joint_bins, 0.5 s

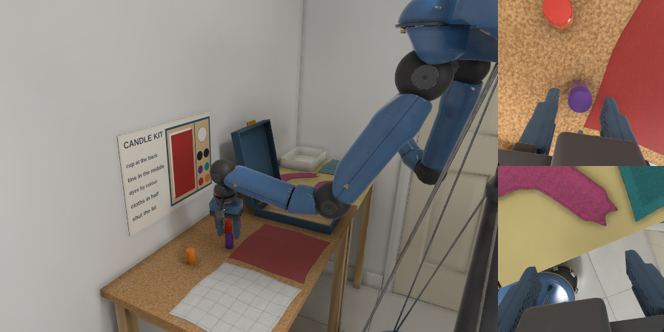R joints 35 5 118 9 -110 -31, 427 -418 133, 26 0 -97, 0 -100 0, 94. L joints 19 22 81 10 -102 -83, 553 340 58, 7 -16 -98, -91 -41 1, 47. Torso joints 683. Base. Camera -150 1036 626, 63 -71 -33, -75 -66 0

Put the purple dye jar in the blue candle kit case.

128 128 128 128 128 128 255 127 127 121 127 137 128 62 128 128 128 128
